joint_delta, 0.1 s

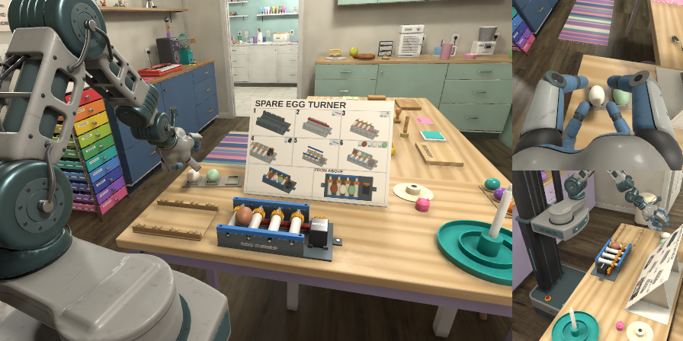R joints -82 79 33 113 -5 -16 127, 642 228 106, 75 13 -64, -30 -80 -52, 53, tips 0 -35 158, 36 0 157, 0 36 157, -36 0 157. Torso joints 581. Base. Camera -148 -249 493, 85 27 -44, 28 -96 -4

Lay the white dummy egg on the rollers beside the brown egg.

R506492497493504523503501t500499500i502500500m500501500r499500500 B500500500
